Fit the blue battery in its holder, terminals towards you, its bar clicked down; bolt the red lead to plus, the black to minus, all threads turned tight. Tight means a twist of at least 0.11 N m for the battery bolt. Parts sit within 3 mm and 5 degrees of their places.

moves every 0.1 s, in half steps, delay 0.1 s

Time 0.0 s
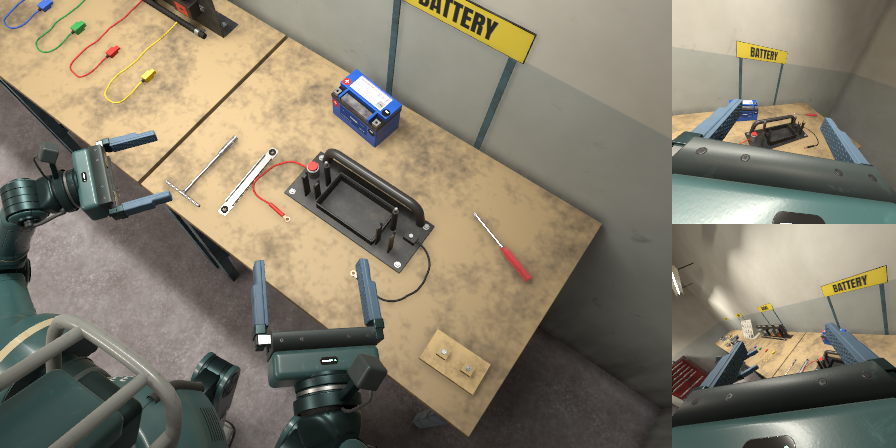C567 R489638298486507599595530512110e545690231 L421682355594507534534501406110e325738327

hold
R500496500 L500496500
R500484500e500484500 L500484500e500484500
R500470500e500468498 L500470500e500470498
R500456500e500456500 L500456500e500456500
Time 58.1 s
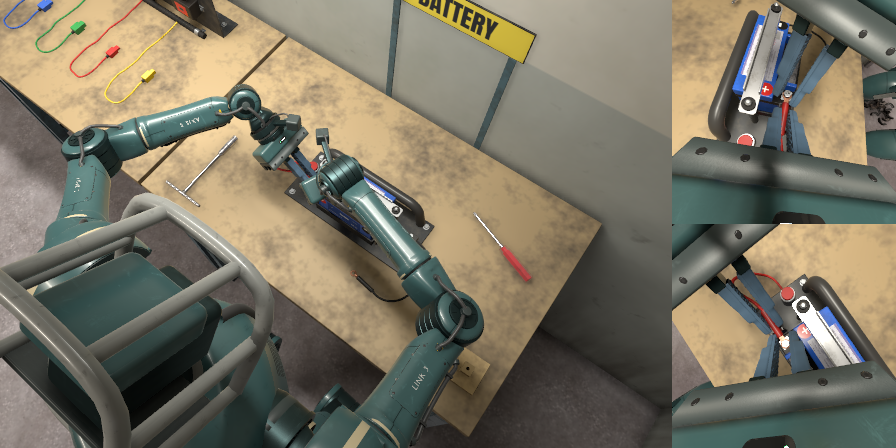C567 R483744377471589534576500565015e537700294 L478744380557571457440500420009e378703372

R496498496500408500500
R498498498500442502500
R500498498500478500500
R500500498
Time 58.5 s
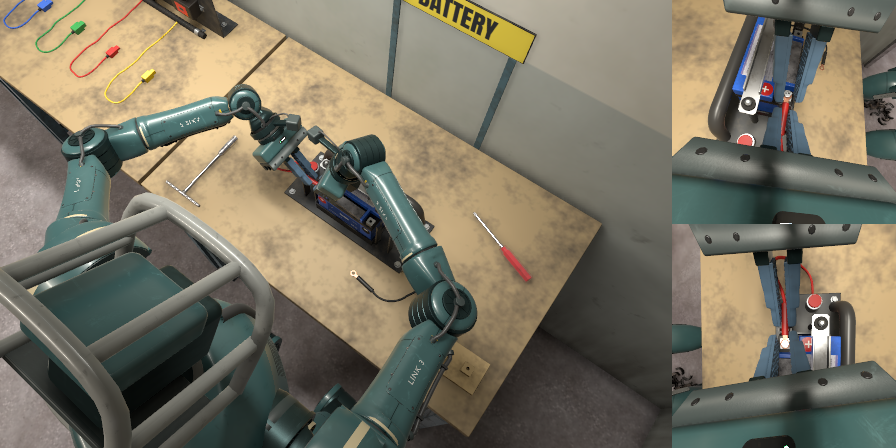C567 R483743377458589518541501591015e534698298 L478744380557571457440500420009e378703372

hold
hold
hold
R500502500500460500500
R500500498500420500493
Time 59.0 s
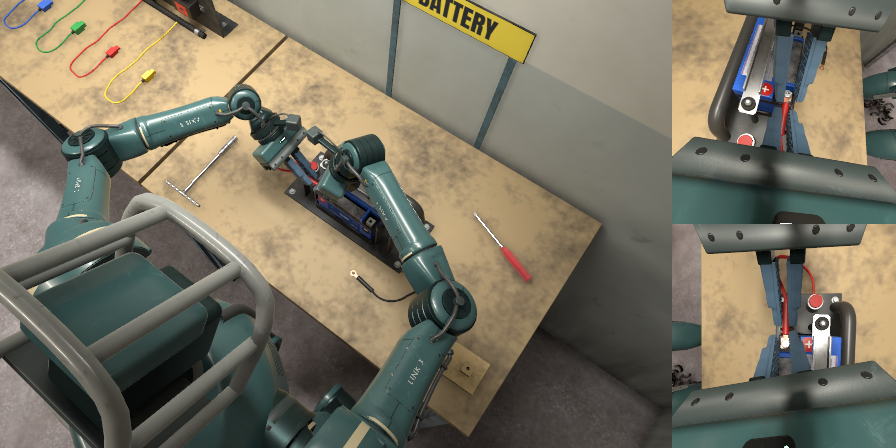C567 R483744377457589514531500595015e532697299 L478744380557571458440500420009e378703372

R498498500500458500500
R498500502500538500500
R502502502500588500500e552526460
R502500504502600500500e538538460
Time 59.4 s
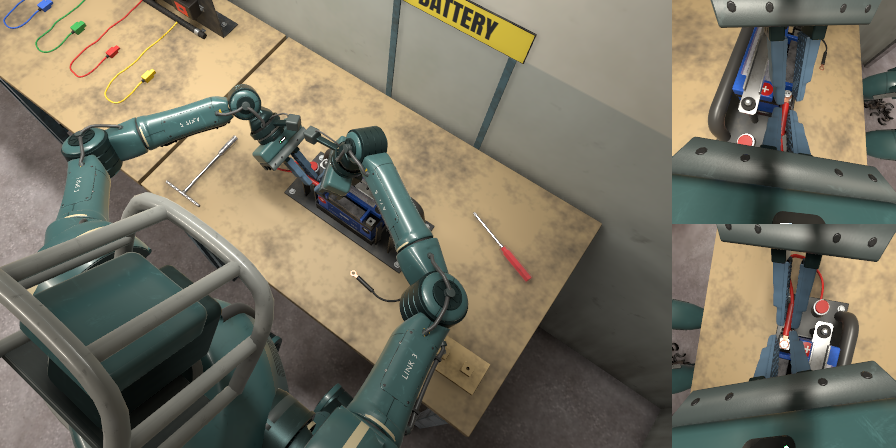C567 R483744377459589518541500591015e534697298 L478744380557571457440500420009e378703372

R502498506502600500500e514546468
R502498506502602502500
R504498506502596502504
R500498504500534502500
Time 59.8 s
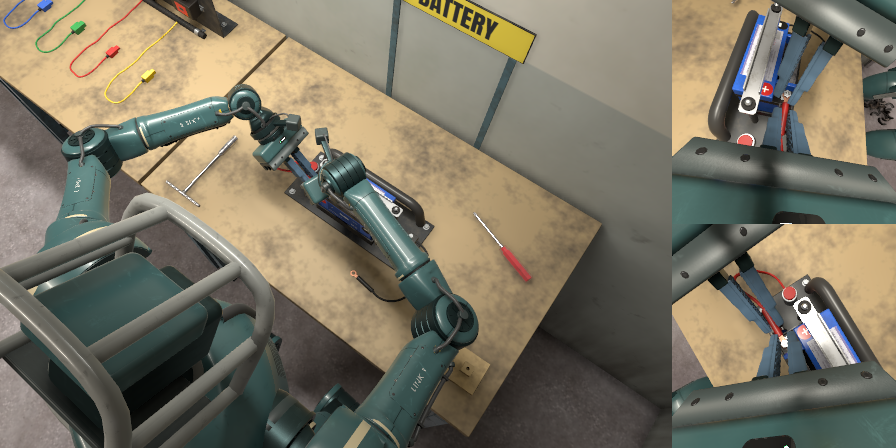C567 R484744378482589542592499540014e535704294 L478744380557571458440500420009e378703372

R496500498498454502500
R498502496498412500500e516462508
R496500496500402500500e504452520
R496498496500402500500
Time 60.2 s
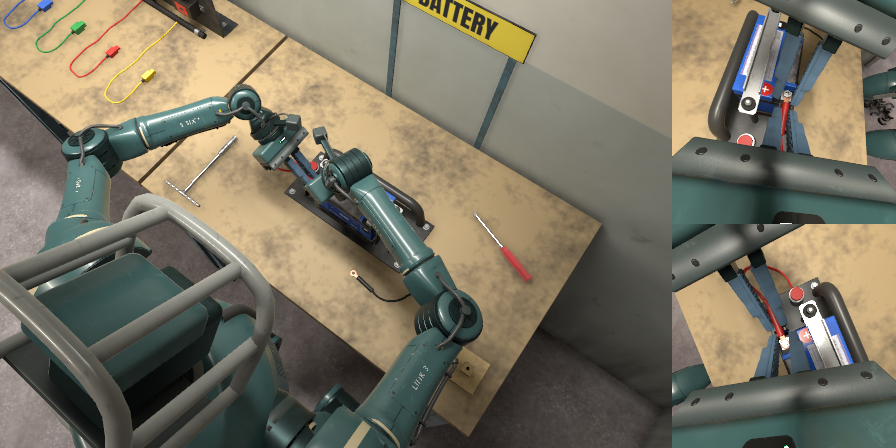C567 R483744378465589528562500578015e537698296 L478744380557571457440500420009e378703372

R498498494498400500500
R498498494500404500493
R498500498500466502500
R500502502500544500500
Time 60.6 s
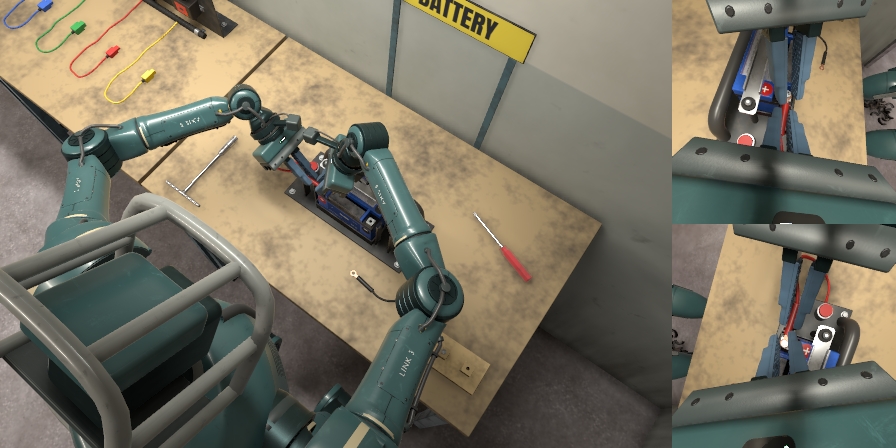C567 R482744376455589505512501599010e529694302 L478744380557570457440500420009e378703372

R502502506502588498500
R502502506502598500500e544522462
R502502504502598502500e514552468
R502502504502600500500e488564478
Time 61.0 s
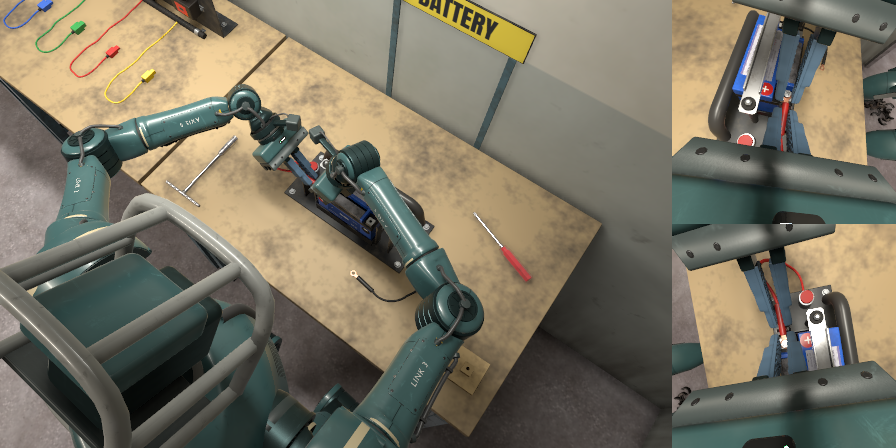C567 R483744378468589532571500570010e537700295 L478744380557571458440500420009e378703372

R504500504500596500505
R500500502500528502500
R496502498500446502500e516472504
R498502496498406500500
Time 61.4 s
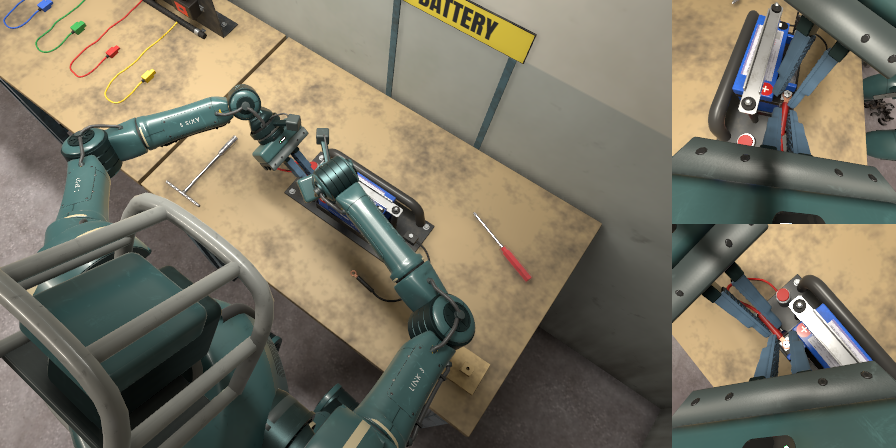C567 R483744378475589538584500555015e536703294 L478744380557570458440500420009e378703372

R498500496498402500500e496460522
R494500496498402502500
R498498496500400500500
R498498494500412500493
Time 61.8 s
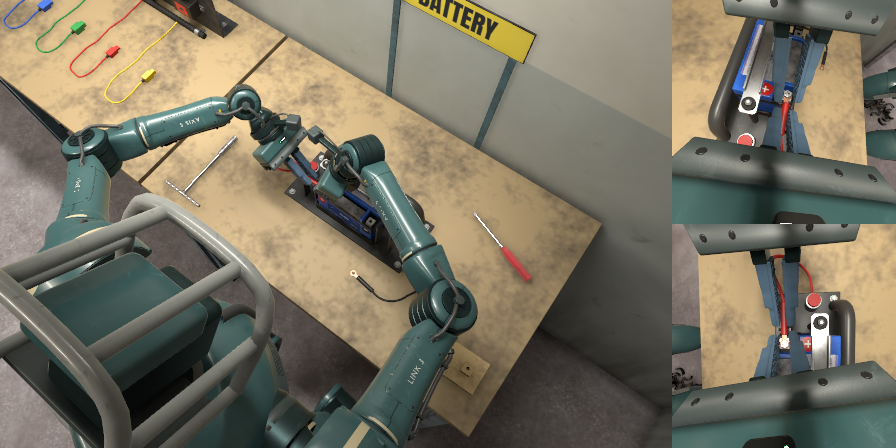C567 R482744377456589511526501597015e531696300 L478744380557571458440500420009e378703372

R500498498500482500500
R500500504502556500500
R502500506502594500500
R502502504502598500500e538528464
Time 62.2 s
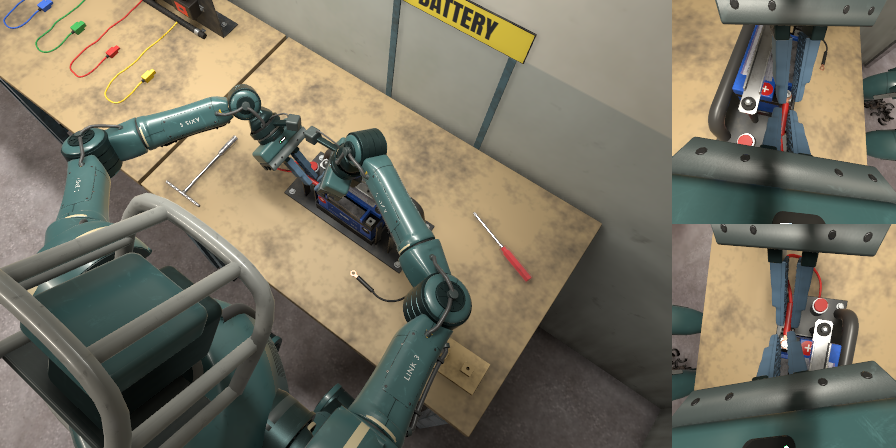C567 R483744377460589521546500589011e535696297 L478744380557571458440500420009e378703372

R504500504502596500497e512544472
R504500504500600502500
R504500504500588502505
R500500502500518502500
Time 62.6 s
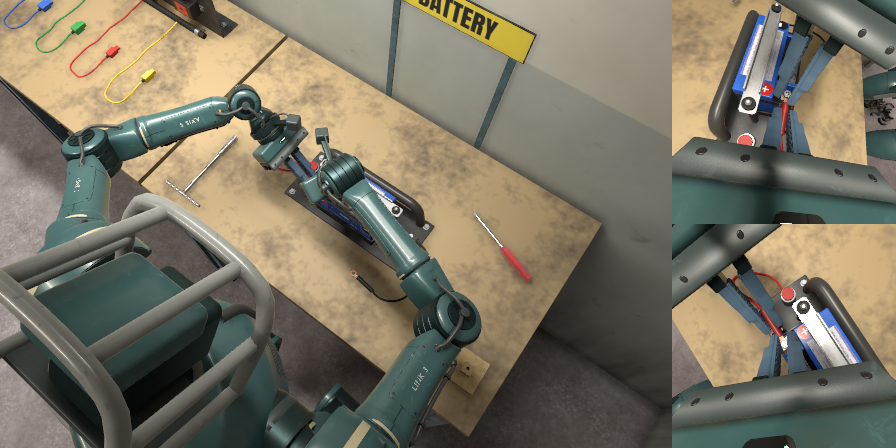C567 R483744378483589542592499539011e536702294 L478744380557571458440500420009e378703372

R496502498498442502500
R498502496498408500500
R496498494498400500500
R496498496498398500500
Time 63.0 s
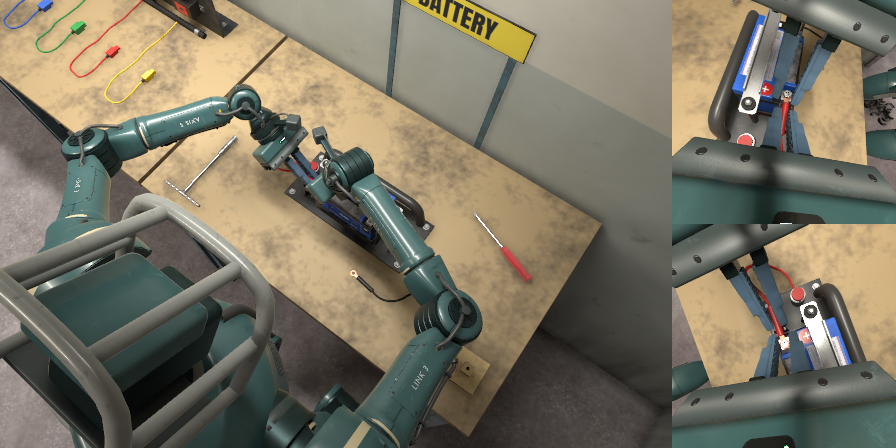C567 R483744377464589526558500581015e535699296 L478744380557571458440500420009e378703372

R498500496500398500500
R498498496500416502493
R498500498500490502500
R502500502502562498500
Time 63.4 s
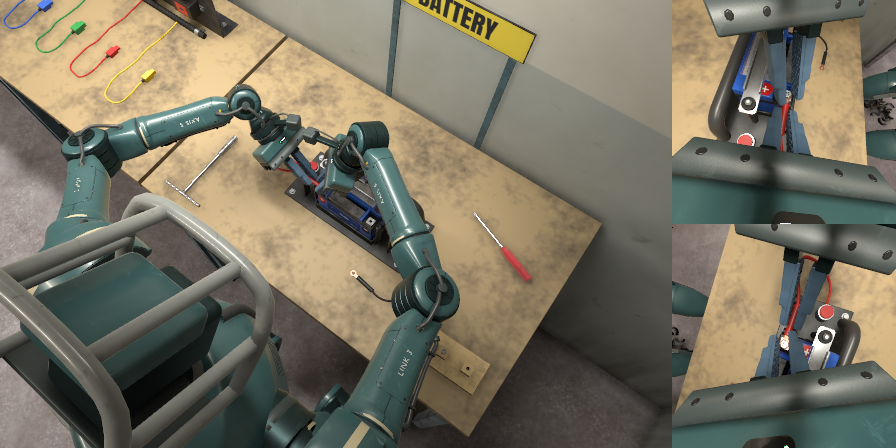C567 R482744377455589506515501599010e529696302 L478744380557570458440500420009e378703372

R504502504502594498500
R504502504502598500500e536524466
R504502504502600500497e514540472
R506500504502600502500
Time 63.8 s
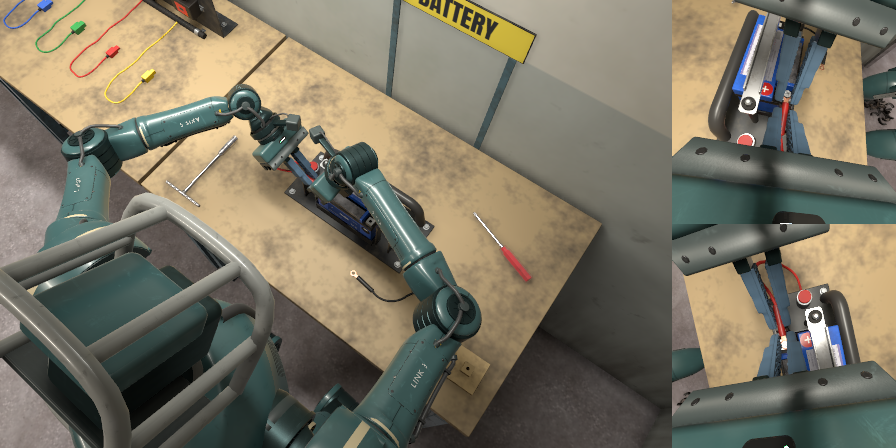C567 R483744378471589534575499566010e536701294 L478744380557571457440500420009e378703372

R504500502500582502506
R500500500500510500500
R496500496498438500500
R498500496498406500500
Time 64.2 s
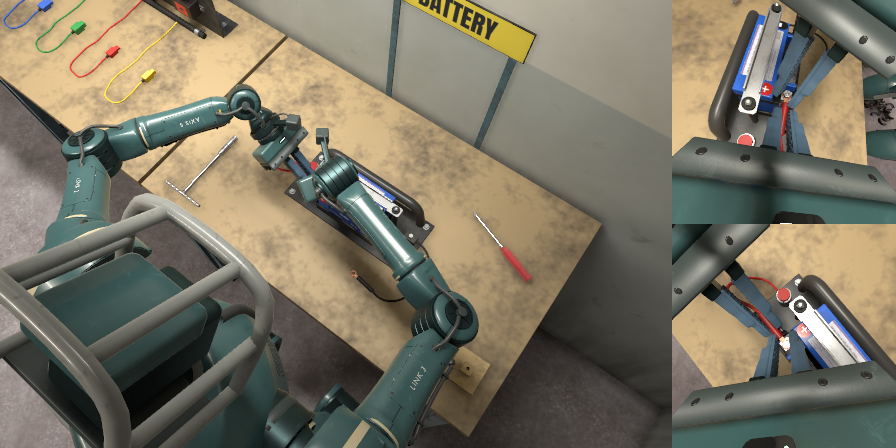C567 R483744378475589537583500556016e536702294 L478744380557571458440500420009e378703372

R496500496500398502500e490474520
R496500496500398502500
R498500494500398500500
R498498496500422500493
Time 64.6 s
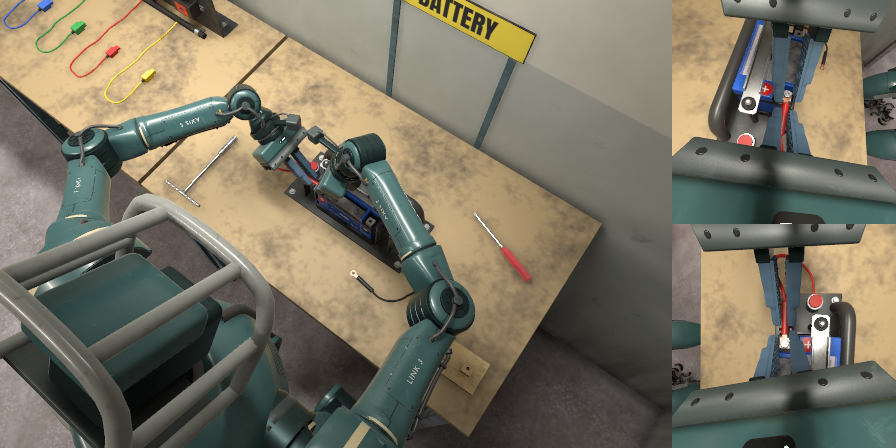C567 R483744377456589510523501597016e531697300 L478744380557571458440500420009e378703372

R498498500500496500500
R502502502502568500500
R502502506502598500500e552526456
R502502504500600500500e524542464
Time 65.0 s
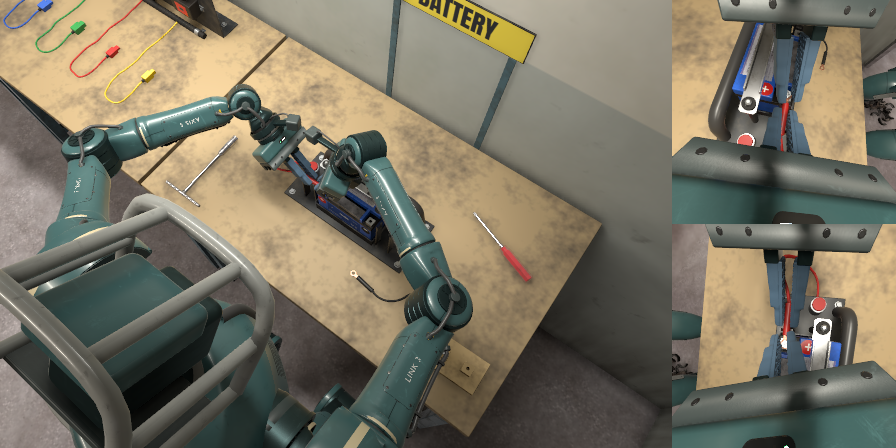C567 R483744377461589522549500587010e535698297 L478744380557571458440500420009e378703372

R504502504500602500497e506544474
R504500504502602500506
R504500502502570502510
R498500500500494502506
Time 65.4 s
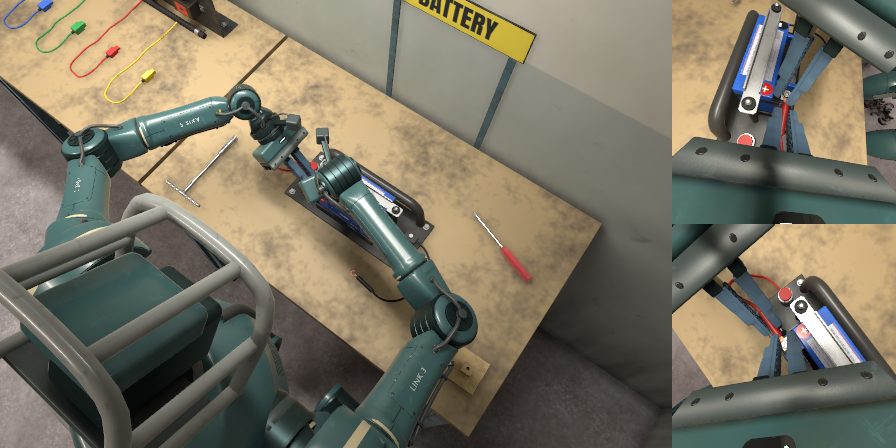C567 R483744378483589542593500538018e535704294 L478744380557571458440500420009e378703372

R496502496498428500500e514470506
R498500496498404500500e512452514
R498500496498402500500
R496498496500400500500
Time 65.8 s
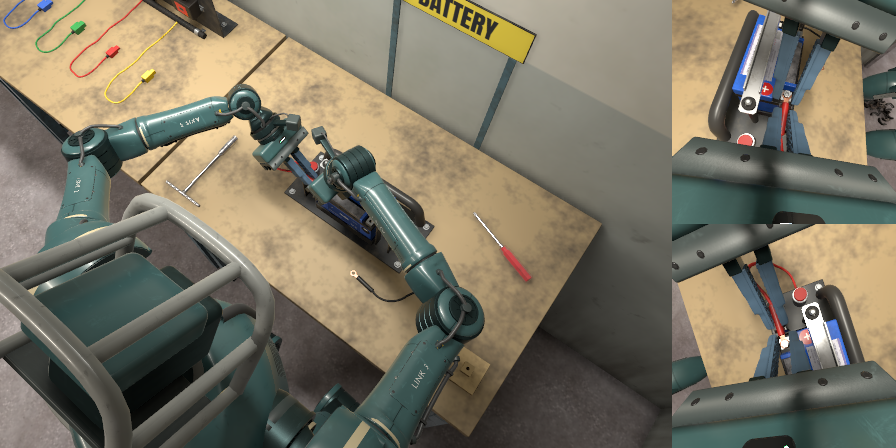C567 R483744377463589524555500584015e536697297 L478744380557571458440500420009e378703372

R496498494500398502500
R498498496500430502493
R498500500502506500500
R502502504502572498500
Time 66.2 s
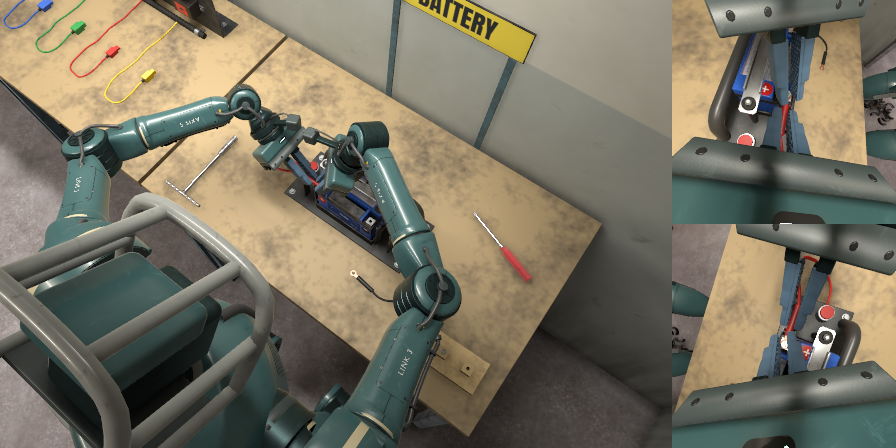C567 R482744377455589508517500598010e530695301 L478744380557570458440500420009e378703372

R504502504502596500500
R504502504500598500497e530528468
R504502504500598500500e498558474
R506500504500604500500e480558486
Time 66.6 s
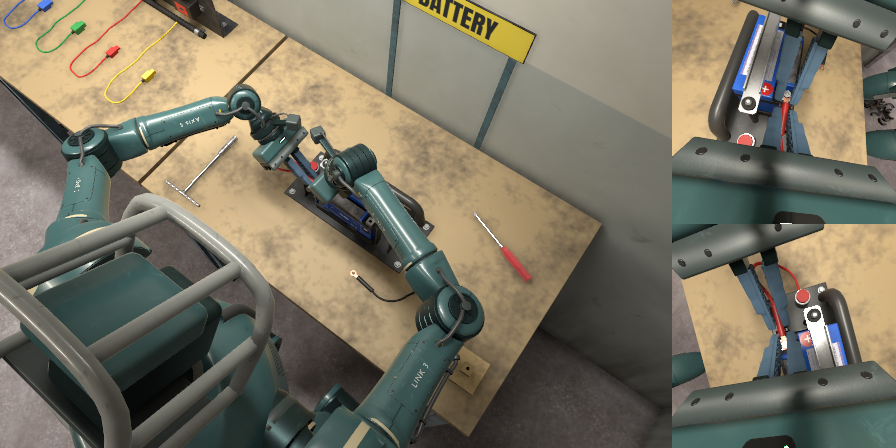C567 R483744378472589535578500563010e536702294 L478744380557571458440500420009e378703372

R504500502500568502506
R498500498500488502500e508490500
R496502496498424500500
R498500496498402500500
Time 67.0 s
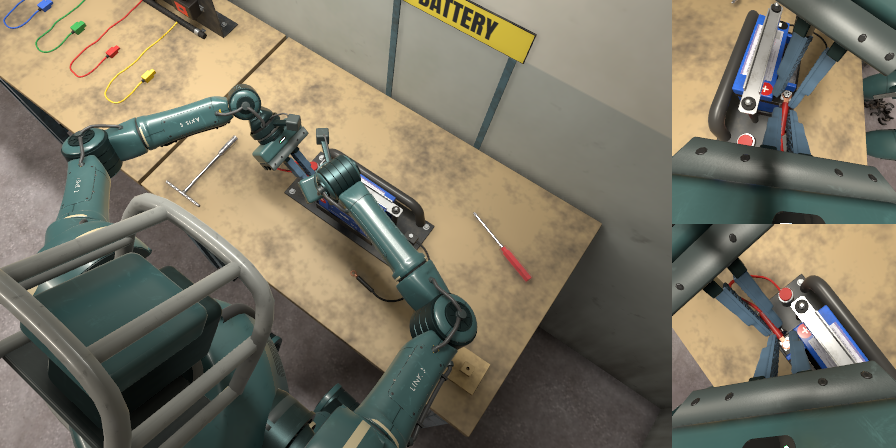C567 R483744378473589536580500560016e536702294 L478744380557571458440500420009e378703372

R496498496500400502500
R498498496502432502500
R498498498502470500500
hold
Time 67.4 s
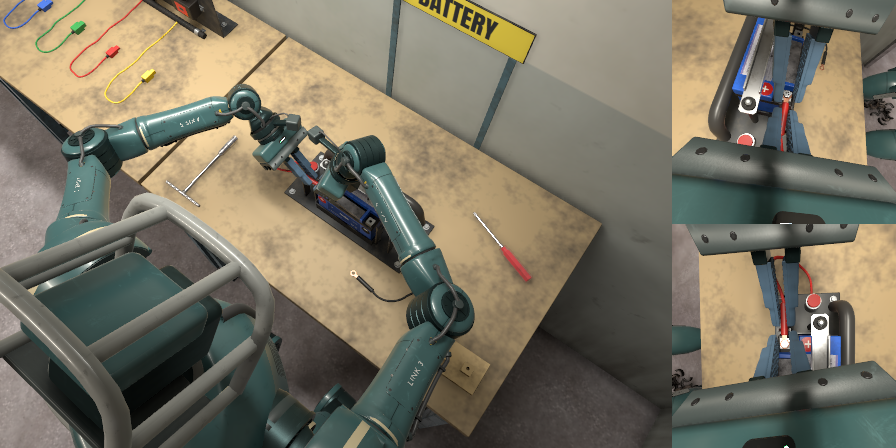C567 R483744377458589519542500591016e533700297 L478744380557571458440500420009e378703372

hold
R500502498498458498500
R500502496498420500493
R498498500500464502500
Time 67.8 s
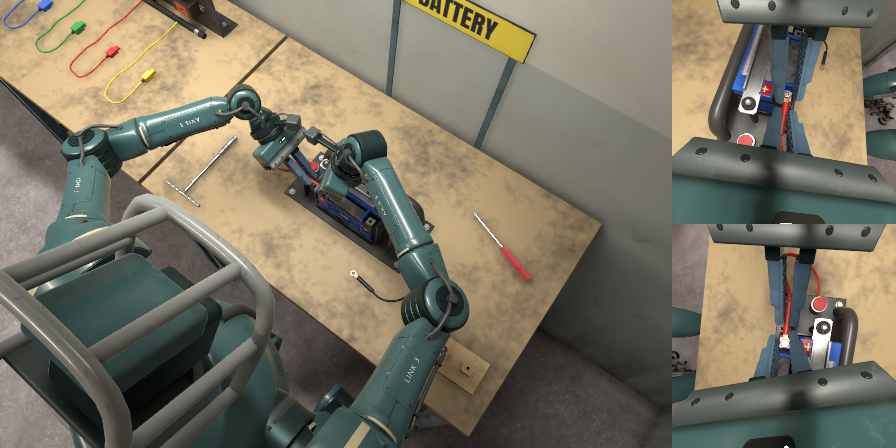C567 R482744377455589506514501599015e528697302 L478744380557570458440500420009e378703372

R500500502502546500500
R502500506502592498500
R502500506502604500497e540526462
R504500506502604500500
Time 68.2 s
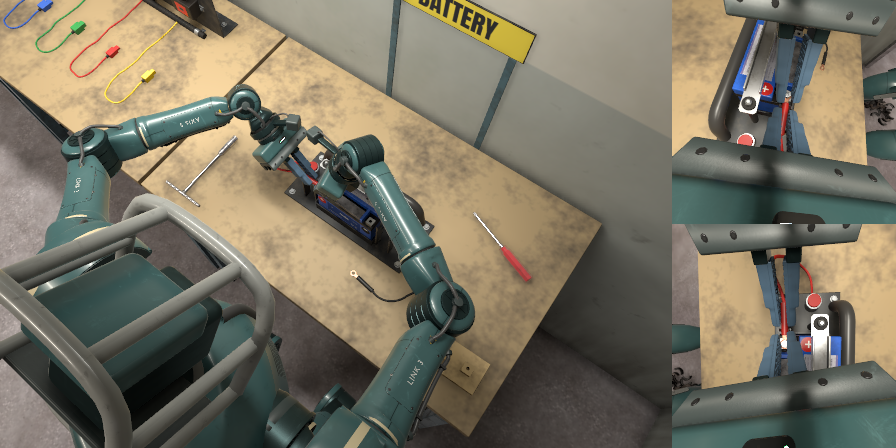C567 R483744377464589527560500580010e535700296 L478744380557571458440500420009e378703372

R504500504502602502500
R504498504502588502506
R500500502500518502500
R496500498498442502500
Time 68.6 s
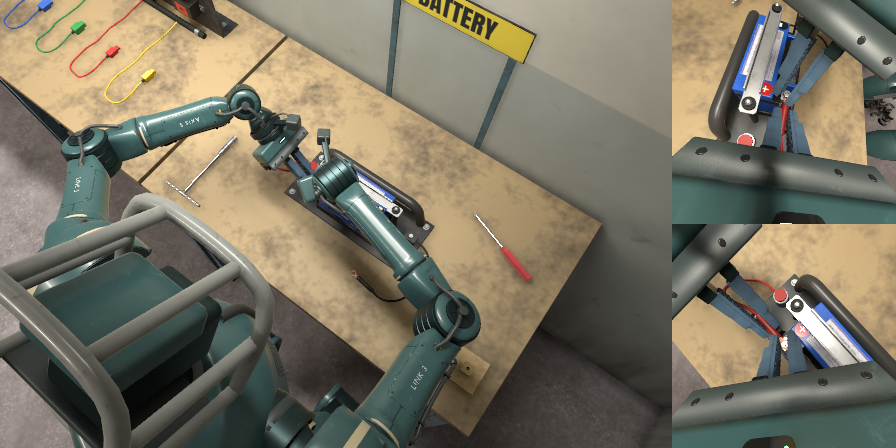C567 R483744378482589542591499541015e536702294 L478744380557571458440500420009e378703372

R498500496498408500500
R496500496498402500500
R494502496498402500500
R496498496500400502500
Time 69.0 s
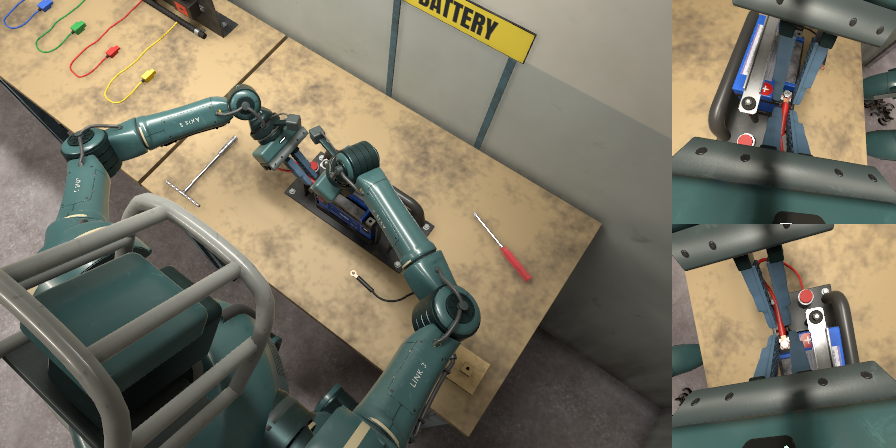C567 R483744377460589519544500590015e534698298 L478744380557571458440500420009e378703372

R498498494500412502493
R500500498500480500500
R502500504502556498500
R502500506502594498500
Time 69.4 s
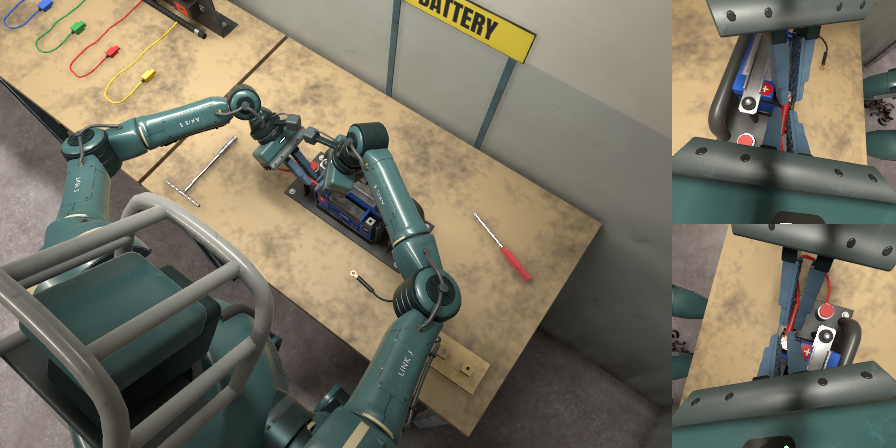C567 R482744377457589512528500596010e531696300 L478744380557571458440500420009e378703372

R502500504502600500500e540524464
R504500504502598502497e516540472
R504500504502600502506
R504500504500588502510
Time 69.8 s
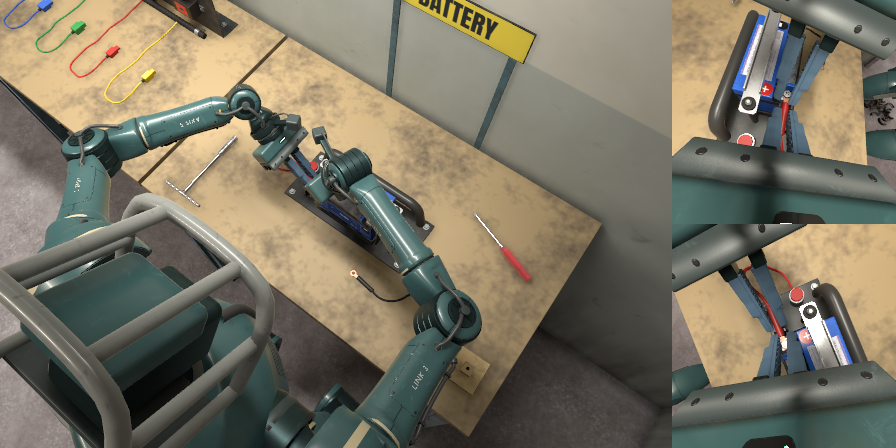C567 R483744378477589539585500552009e536702294 L478744380557571458440500420009e378703372

R500500500500518502506
R496502496498442500500
R498500496498406500500
R496498496500398502500
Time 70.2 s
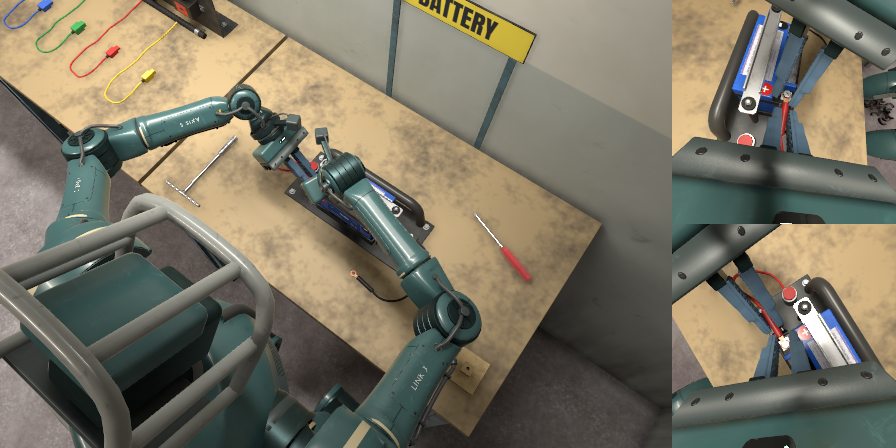C567 R483744378469589532572500569015e536701295 L478744380557571458440500420009e378703372

R496500496500398500500
R498500494500398500500
R498498496500418500493
R498498500500488500500
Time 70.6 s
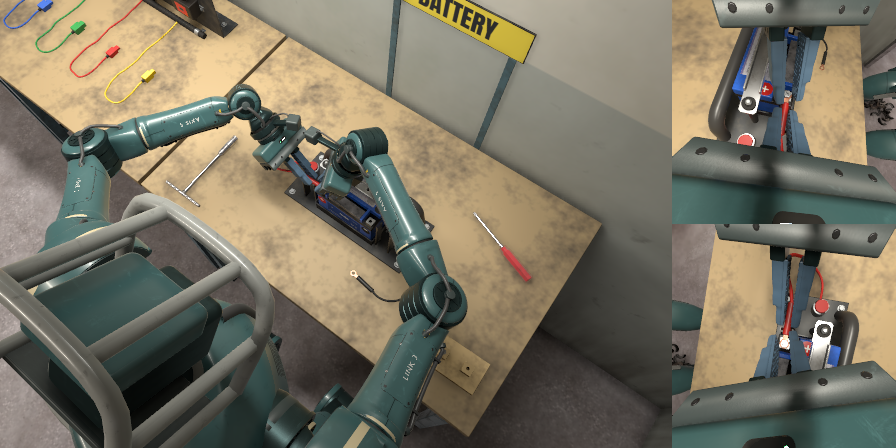C567 R482744377455589505511501599011e528696302 L478744380557571458440500420009e378703372

R500500504502560498500
R502500506502594500500
R502500504502600500497e538526464
R504500504502598500500e512540474
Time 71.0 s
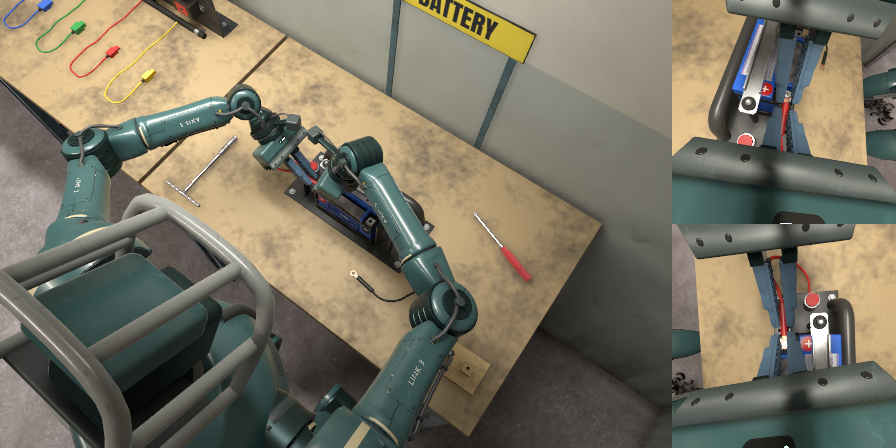C567 R483744378465589528562500578010e536699296 L478744380557571458440500420009e378703372

R504500504502600502500
R504498504500582502506
R500500500500510502500
R496500498498438502500e512476502
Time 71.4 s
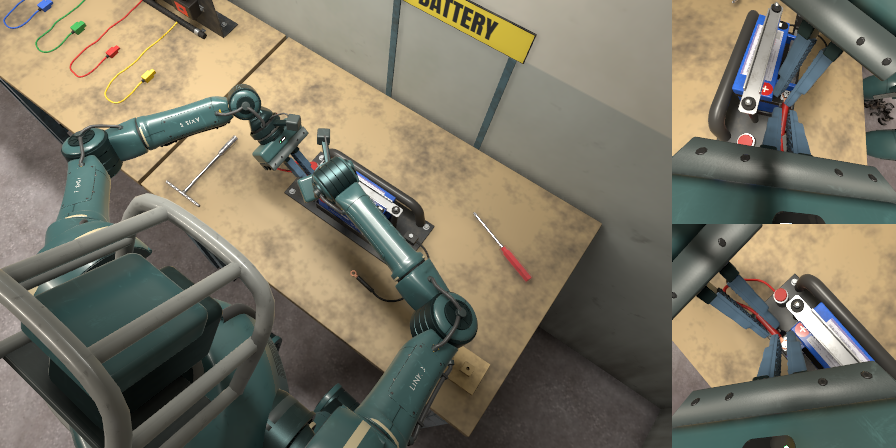C567 R483744378481589541590500543016e536703294 L478744380557570458440500420009e378703372

R498502496498406500500e512454512
R496500496498402500500
R496500496498402500500
R498498494500400502500
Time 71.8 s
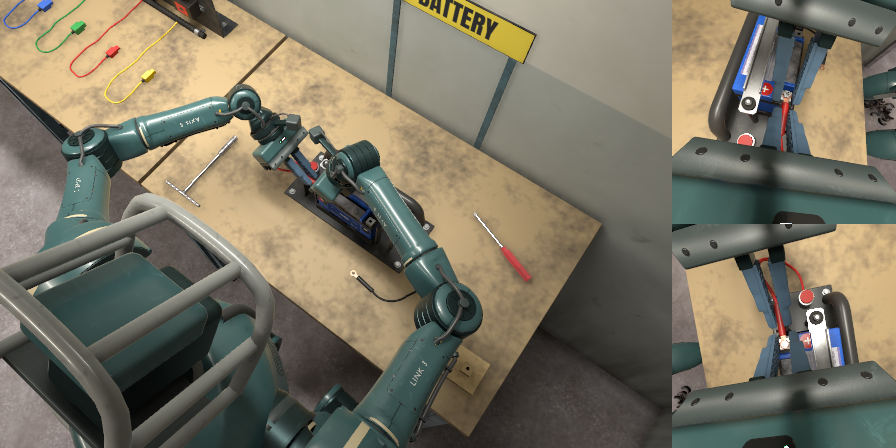C567 R483744377459590518542501591016e534696298 L478744380557571458440500420009e378703372

R498498496500418502493
R498500498500490500500
R500500502502560498500
R504500506504594500497
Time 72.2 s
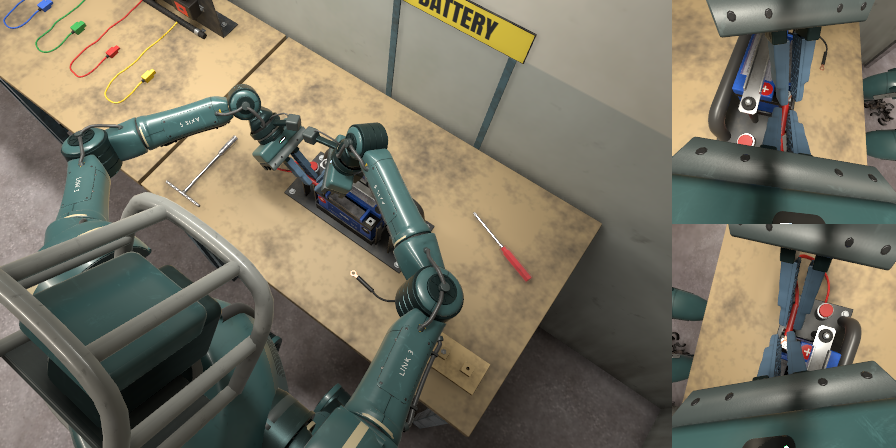C567 R482744377457589514530500595010e532695300 L478744380557571458440500420009e378703372

R504502504502598500500e538524466
R504500504500600500500e508552472
R506500504500602502500e486558482
R504500502502582502506
